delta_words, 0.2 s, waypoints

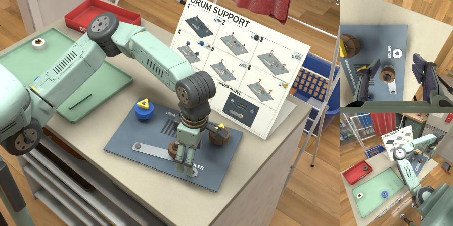R 60 902 687, 0 100 0, -41 0 -91, 79. Base. Camera 980, 0 73 68, 100 0 0

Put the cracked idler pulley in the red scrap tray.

R left 17 up 29 away 22 tipaway 0 open 18 B500500500
